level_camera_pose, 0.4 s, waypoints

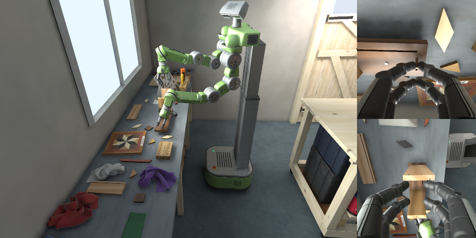R -140 613 1584, 0 100 0, 99 0 -11, 26, tips 18 -21 147, 18 22 147, -18 21 147, -18 -21 146. L -171 832 1317, -37 93 4, -12 0 -99, 1, tips 19 9 147, 18 -8 147, -18 -6 146, -18 7 146. Base. Camera 1729, -2 51 86, 100 5 0
R465653646500600500599500489026t500500500i500500500m500500500r500500500 L457708579463593504488500401001t500500500i500500500m500500500r500500500 B500500500

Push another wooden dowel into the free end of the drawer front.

Rt501500499i500501500r500500501 L457708579463593504488500401007t500502500i500497501m500496500r500503501
